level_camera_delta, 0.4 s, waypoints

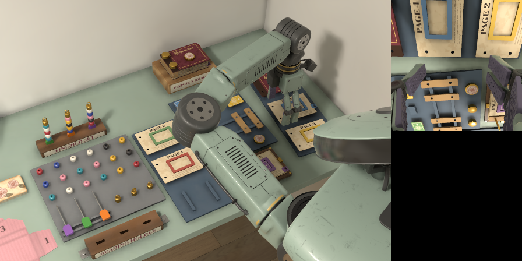R 251 1257 1227, 0 100 -1, 40 -1 -92, 91. Base. Camera 1328, 1 74 67, 100 -2 0

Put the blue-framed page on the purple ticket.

R525523545501503500500 B500500500
